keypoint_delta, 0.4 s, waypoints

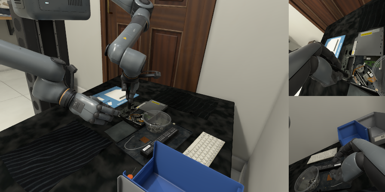R -83 318 511, 72 50 48, 55 -1 -83, 8, tips 17 29 123, 25 64 125, 6 44 75, -13 40 67. L -36 342 676, -7 100 3, 15 4 -99, 8, tips 16 -34 123, 24 -58 124, 6 -59 124, -14 -43 56. Base. Camera 960, 3 44 90, 100 -7 0

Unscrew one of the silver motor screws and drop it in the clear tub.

R500501500498498505503498497t500500500i500500500m500500500r500500500 L500498501499500508501501493t505465482i498519491m500519490r500500500 B500500500
